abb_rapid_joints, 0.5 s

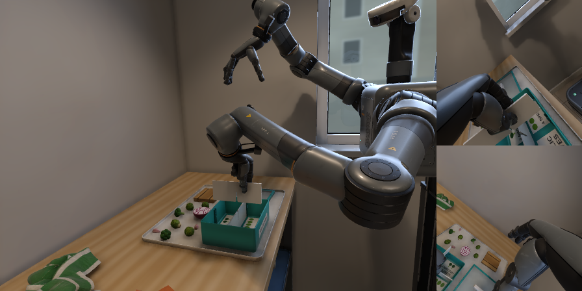R joints 115 42 -58 79 -99 102 -120, 503 52 477, 0 0 -100, 100 0 0, 96, tips 17 -13 122, 29 106 123, 6 107 125, -18 107 121. L joints 26 67 -15 118 109 -80 -48, 474 195 152, 1 -9 -100, 3 100 -9, 0, tips 17 -38 123, 24 -52 124, 6 -51 124, -14 -42 56. Torso joints 671. Base. Camera 271 928 427, 35 -92 -19, -94 -35 -6
T_ROB_R: MoveAbsJ [114.8,42.3,-58.2,79.0,-98.6,102.2,-119.8], vmax, fine, tool0;
T_ROB_R: g_MoveTo 96.0;
T_ROB_R: Set_thumb [16.8,-12.7,121.9];
T_ROB_R: Set_index [29.1,106.0,123.5];
T_ROB_R: Set_middle [5.6,107.0,124.6];
T_ROB_R: Set_ring [-18.0,106.8,121.1];
T_ROB_L: MoveAbsJ [25.5,66.9,-14.9,118.3,108.6,-79.9,-48.0], vmax, fine, tool0;
T_ROB_L: g_MoveTo 0.0;
T_ROB_L: Set_thumb [16.8,-37.6,122.9];
T_ROB_L: Set_index [23.9,-51.9,124.3];
T_ROB_L: Set_middle [5.6,-51.2,123.7];
T_ROB_L: Set_ring [-13.5,-42.4,56.3];
Set_torso [670.7];
Set_base [0.0,0.0,0.0];

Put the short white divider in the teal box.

T_ROB_L: MoveAbsJ [24.8,66.2,-15.8,117.2,108.4,-80.8,-50.7], vmax, fine, tool0;
T_ROB_L: Set_thumb [19.8,-57.3,114.8];
T_ROB_L: Set_index [22.9,-40.3,119.3];
T_ROB_L: Set_middle [5.6,-41.9,118.8];
T_ROB_L: Set_ring [-13.4,-42.5,56.2];
Set_base [-0.1,0.0,0.0];
